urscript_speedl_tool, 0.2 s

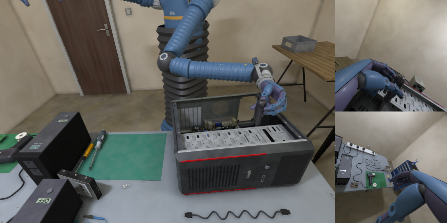R -558 -28 948, 0 100 0, -76 0 -65, 116, tips 15 -27 139, 23 111 142, 6 111 142, -11 112 137. L 291 362 524, -71 27 -65, -66 7 75, 29, tips 16 -19 145, 25 -63 142, 6 -62 141, -10 -36 58. Camera 598, -5 55 83, 100 9 0

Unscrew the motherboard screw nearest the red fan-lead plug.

speedl(in_tool([0.000, -0.002, -0.001, 0.00, 0.00, 0.00]), a=5) # right
rq_move(0) # right
set_thumb([0.000, 0.000, 0.000]) # right
set_index([0.000, 0.000, 0.000]) # right
set_middle([0.000, 0.000, 0.000]) # right
set_ring([0.000, 0.000, 0.000]) # right
speedl(in_tool([0.004, -0.001, 0.003, 1.23, -0.13, -0.35]), a=5) # left
rq_move(225) # left
set_thumb([-0.003, 0.016, 0.002]) # left
set_index([-0.003, -0.005, 0.005]) # left
set_middle([0.003, -0.005, 0.004]) # left
set_ring([0.000, 0.000, 0.000]) # left
